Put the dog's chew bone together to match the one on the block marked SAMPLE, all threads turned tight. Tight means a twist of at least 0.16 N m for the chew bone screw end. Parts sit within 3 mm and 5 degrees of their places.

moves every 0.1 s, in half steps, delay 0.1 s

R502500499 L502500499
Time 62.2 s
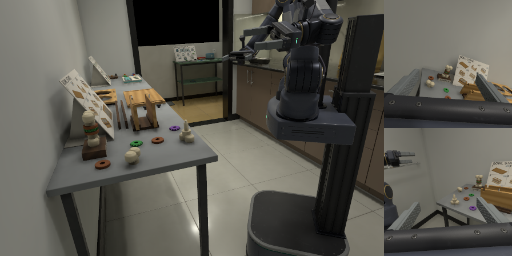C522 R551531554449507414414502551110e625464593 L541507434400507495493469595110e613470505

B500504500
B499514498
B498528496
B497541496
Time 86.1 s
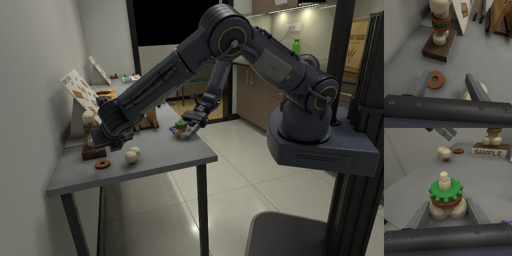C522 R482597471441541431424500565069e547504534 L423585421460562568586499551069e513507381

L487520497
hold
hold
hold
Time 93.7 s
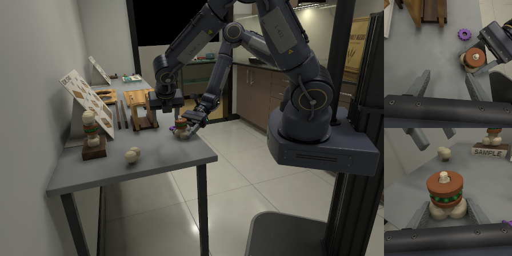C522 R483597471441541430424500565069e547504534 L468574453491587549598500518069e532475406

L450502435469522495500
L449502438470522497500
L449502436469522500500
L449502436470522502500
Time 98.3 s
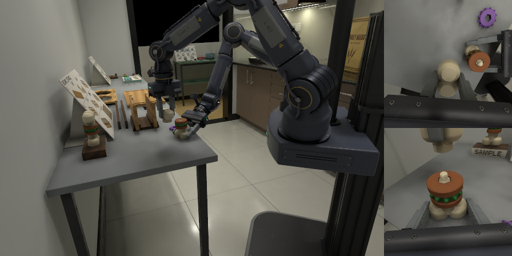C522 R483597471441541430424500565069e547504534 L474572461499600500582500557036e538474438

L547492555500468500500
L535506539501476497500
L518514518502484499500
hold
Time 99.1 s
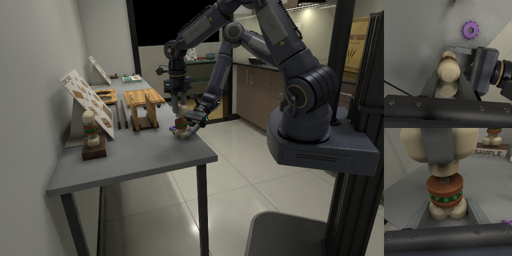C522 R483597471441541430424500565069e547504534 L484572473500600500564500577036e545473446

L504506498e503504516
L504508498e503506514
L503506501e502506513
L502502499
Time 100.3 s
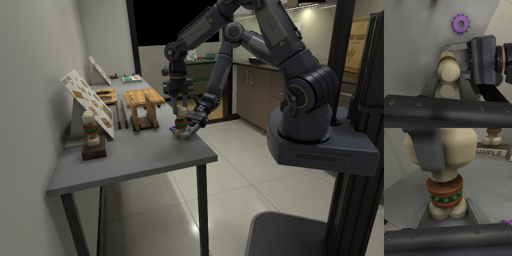C522 R483597472441541430424500565069e547504534 L484574473500600500588500548036e544473445

L499502498500606500500
L499502498500604500500
L499504498498602501500
L499504498499604503500
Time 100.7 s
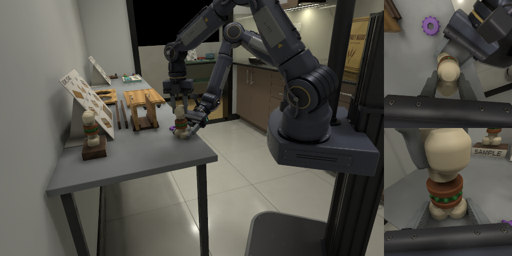C522 R483597471441541431424500565069e547504534 L484574473500600500596500472036e540473438

L499504498501604502500
L499504498500608500500
L500504500498604501500
L500504500499602503500
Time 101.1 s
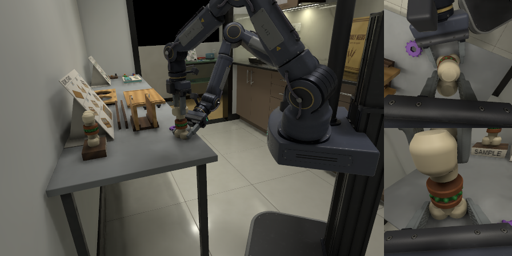C522 R483597471441541431424500565069e547504534 L484574473500600500547500412036e536473432

L500504500500604500500
L499504498500606500500
L502504499500604500500
L502504499499606503500
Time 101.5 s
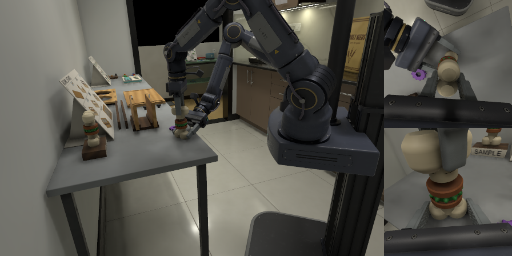C522 R482597472441541430424501565069e547504534 L484574474500600500472500404036e532475427

L502504499499604503500
L502504499498602501500
L502504499498604501500
L501504497500606500500
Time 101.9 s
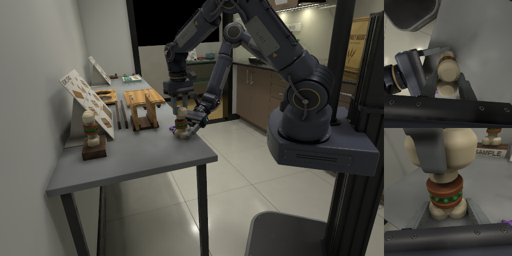C522 R483597472441541431424500565069e547504534 L484574474500600500412500452036e529477422

L501504497500606500500
L501504497499606503500
L502504499499606503500
L501504497498604501500
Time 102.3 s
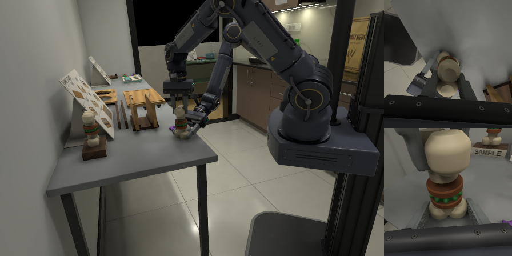C522 R483597471441541431424500565069e547504534 L484574474500600500405500530036e526479417

L501504497500606500500
L501504497501604502500
L501504497501606502500
L501504497501604502500
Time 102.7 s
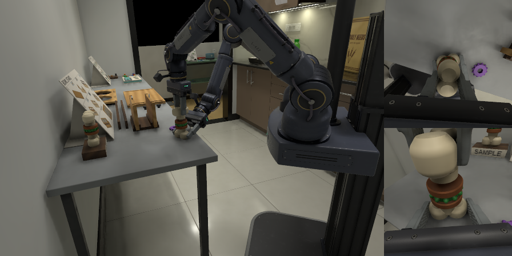C522 R483597471441541431424500565069e547504534 L484574473500600500462500593036e522483412

L501504497501606502500
L501504497501606502500e475530477
L499504498501606502500
L499504498501604502500
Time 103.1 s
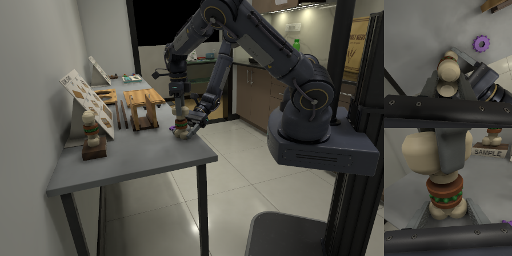C522 R483597471441541431424500565069e547503534 L484574473500600500539500592036e518488408

L499504498501598502500
L499504498501560502500
L500504500501522502500
hold
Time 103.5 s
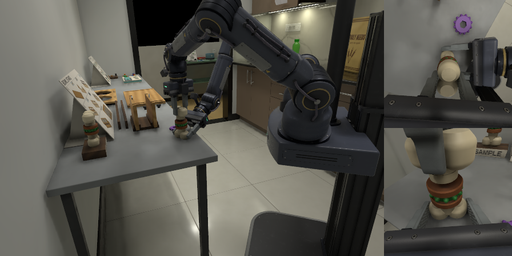C522 R483597471441541431424500565069e547504534 L484574473500600500582500557036e516491406

hold
L502504499501500502540
L502504499501500502540
L499504498500498500540
L500502500500496500539
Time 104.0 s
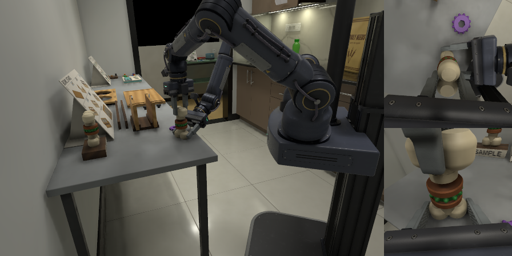C522 R483597471441541430424500565069e547504534 L484575473500600500583500556041e516490406

L502498499501492502500
L502498499501486502500
L502498499500466500500
L503498501500444500500
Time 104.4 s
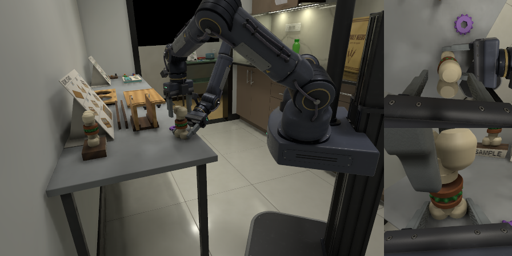C522 R483597471441541430424500565069e547503534 L484575473500600500579500561081e516490406

L504498503500420500500e505490511
L503498501500404500500
L503498501500398500500
L503498501500396500500
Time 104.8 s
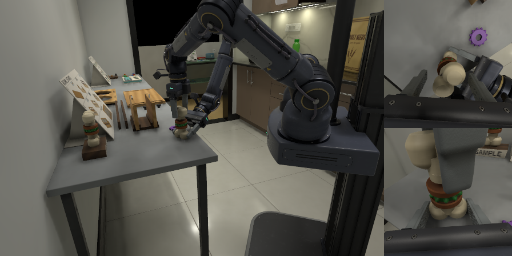C522 R483597471441541430424500565069e547503534 L484575473500600500533500594080e518488408

L503498501500396500500
L503498501500396500500
L503498501500398500500
L501498502500396500500
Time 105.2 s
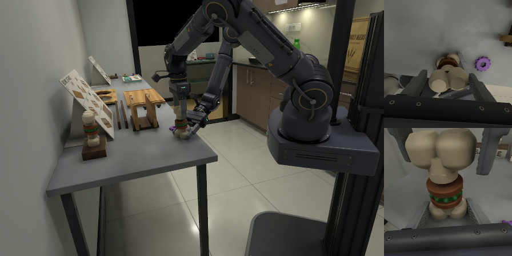C522 R483597471441541430424500565069e547503534 L484575473500600500456500590080e521483412

L501498502498394501500
L501498502498396501500
L502498499500396500500
L502498499500396500500
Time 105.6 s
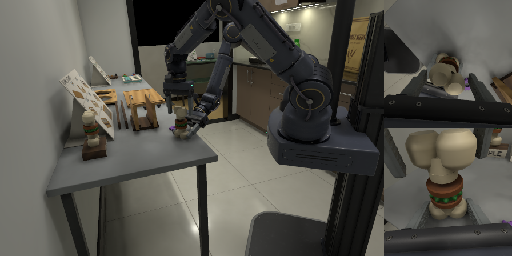C522 R483597471441541430424500565069e547503534 L484575474500600500405500531080e525480417

L502498499500396500500
L500498500500394500500e511494517
L502500499500396500500
L502500499501396502500
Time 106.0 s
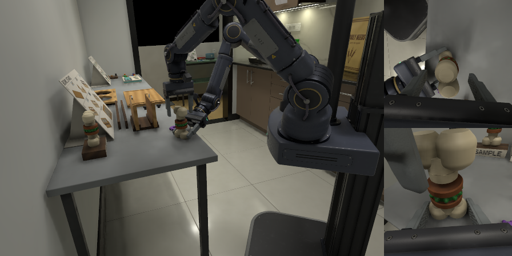C522 R483597471441541430424500565069e547504534 L484575474500600500411500454080e528478421

L502498499501396502500
L502498499500396500500
L502498499500396500500
L502498499500396500500
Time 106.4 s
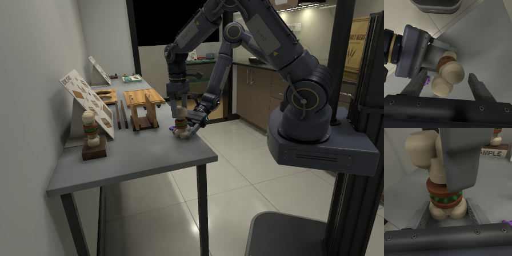C522 R483597471441541430424500565069e547504534 L484575473500600500471500404080e531475426

L502498499500398500500
L502498499500396500500
L502498499500394500500
L504498498500396500500
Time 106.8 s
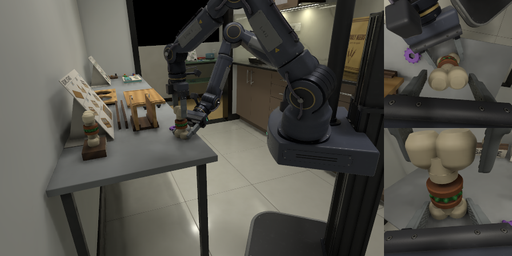C522 R483597471441541430424500565069e547504534 L484575473500600500548500412080e535474431

L504500498500396500500
L503500501501396502500
L503498501501398502500
L504498498500398500500
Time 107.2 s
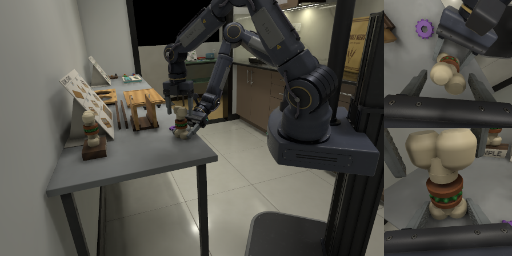C522 R483597471441541430424500565069e547504534 L484575473500600500599500483080e540473439

L504500498500396500500
L503498501500402500500
L503498501500442500500
L502498499500482500500e498502501
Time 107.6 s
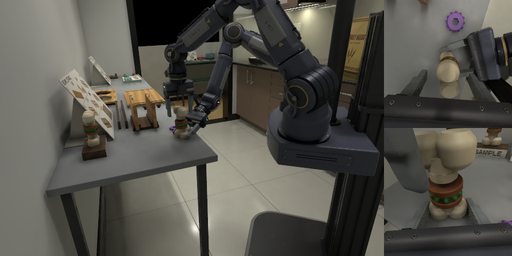C522 R483597471441541430424500565069e547504534 L484575473500600500587500549080e543473445

hold
hold
L503496501501500502460
L504496503501500502460
